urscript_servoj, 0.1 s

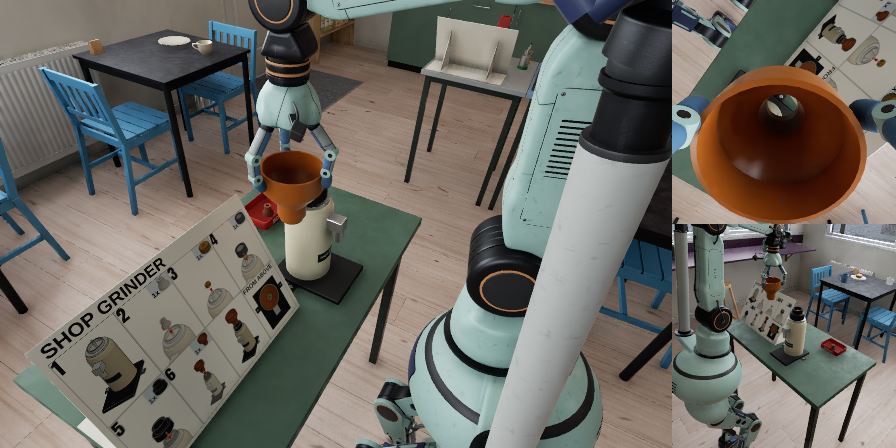R joints -9 -11 108 -1 75 -1, 331 49 392, -1 1 -100, 99 17 0, 97, tips 0 -61 147, 48 27 147, -47 26 146. Torso joints 259. Base. Camera 35 508 742, 32 -70 -64, -89 -46 6
servoj([-0.1501, -0.1936, 1.8818, -0.0151, 1.3073, -0.0198])
rq_move(82)
set_thumb([0.000, -0.061, 0.147])
set_index([0.048, 0.027, 0.147])
set_middle([-0.047, 0.026, 0.146])
set_torso([0.259])
set_base([0.000, 0.000, 0.0000])

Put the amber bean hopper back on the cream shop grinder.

servoj([0.0355, -0.1475, 1.8333, 0.0021, 1.3099, -0.2007])
rq_move(108)
set_thumb([0.000, -0.039, 0.146])
set_index([0.019, 0.011, 0.141])
set_middle([-0.017, 0.009, 0.140])
